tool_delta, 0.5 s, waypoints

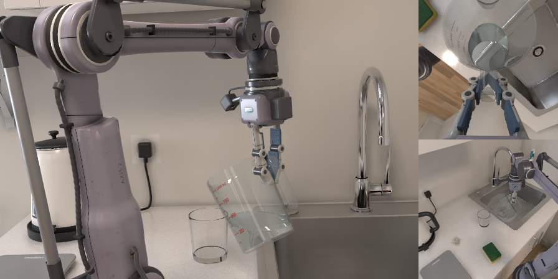R 94 232 863, 3 100 -4, 75 0 66, 14. Camera 430, -1 19 98, 100 5 0

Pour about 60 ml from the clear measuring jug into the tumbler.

R525500493500471500486
